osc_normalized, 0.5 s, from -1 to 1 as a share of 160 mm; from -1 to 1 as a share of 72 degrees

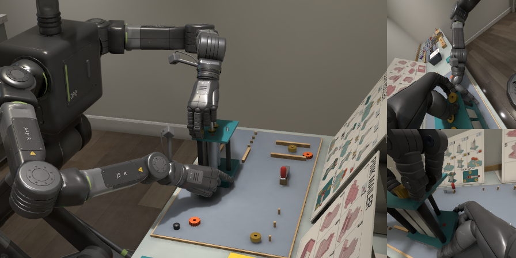R 490 -48 26, -1 77 -64, 100 1 0, 67, tips 16 -8 124, 16 102 125, 6 45 63, -10 43 56, -22 42 51. L 459 -43 169, 0 1 -100, -5 100 1, 22, tips 16 -28 124, 24 -65 125, 6 -65 125, -10 -41 57, -22 -41 52. Base. Camera 895 -1253 821, -31 84 -45, 94 32 -6

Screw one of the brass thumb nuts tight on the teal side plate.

[0.000, 0.000, 0.000, 0.000, 0.000, 0.000, -0.08, 0.000, 0.000, 0.000, 0.000, 0.000, 0.000, 0.000, 0.000, 0.000, 0.000, 0.000, 0.000, 0.000, 0.000, 0.000, -0.015, 0.002, 0.000, 0.004, -0.005, 0.693, 0.47, -0.002, 0.014, 0.002, 0.000, -0.003, 0.001, 0.000, -0.009, -0.001, 0.001, 0.000, 0.006, 0.001, 0.002, 0.009, 0.000, 0.000, 0.000]
